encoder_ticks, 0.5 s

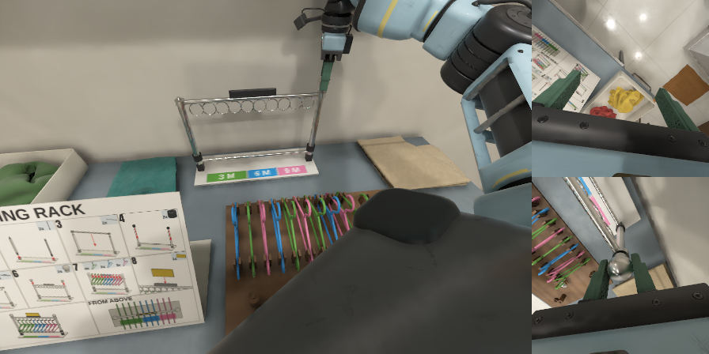R joints 144 59 -103 64 98 -102 142, 553 -529 301, 0 0 -100, 67 -74 0, 32. L joints 48 124 12 106 132 -107 21, 314 443 461, 0 0 -100, 0 100 0, 110. Torso joints 375. Base. Head -37 47. Camera 189 -48 536, 54 -41 -73, -61 -80 0
3683,2718,871,2776,3160,885,3665,32,2590,3463,2180,3253,3553,827,2282,110,375,0,0,2048,1624,2582

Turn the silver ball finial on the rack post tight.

3694,2718,847,2778,3171,894,3908,47,2590,3462,2179,3254,3552,828,2283,110,376,0,0,2048,1624,2582
